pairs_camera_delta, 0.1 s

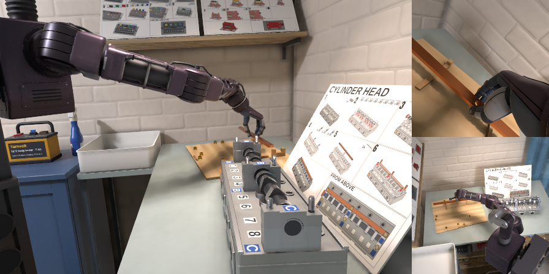R 182 -12 1032, 4 97 26, 98 -10 20, 13, tips 14 26 104, 18 51 106, 3 51 106, -10 50 102, -23 46 91. Base. Camera 294, -5 -98 -21

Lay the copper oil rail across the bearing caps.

position x=-4 y=-9 z=-36 rotation rx=+0.0 ry=+0.5 rz=+0.2 grip=-12 thumb thumb_x=-2 thumb_y=+17 thumb_z=-6 index index_x=-1 index_y=-12 index_z=-4 middle middle_x=+0 middle_y=-6 middle_z=-2 ring ring_x=+0 ring_y=-1 ring_z=+0 little little_x=+0 little_y=+0 little_z=+0
